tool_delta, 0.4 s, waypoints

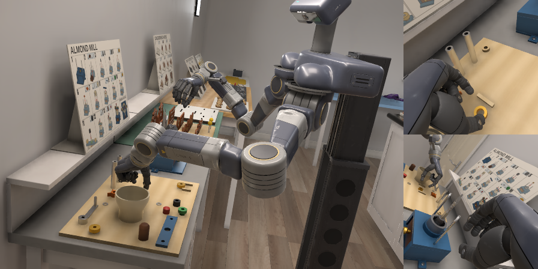R -31 333 1505, -27 85 -45, -39 -53 -75, 20, tips 15 30 124, 21 64 125, 4 64 125, -12 65 122, -28 67 109. L -124 483 1023, 22 93 30, 80 1 -60, 21, tips 15 -22 124, 15 -72 125, 6 -43 74, -10 -40 66, -21 -39 60. Base. Camera 549, 4 29 96, 99 -13 0

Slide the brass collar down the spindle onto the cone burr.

R500500500500500500501t500500500i500500499m500501499r500500500l500501500 L484500540499500499501t500501500i500500501m500500500r500500500l500500500 B500500500
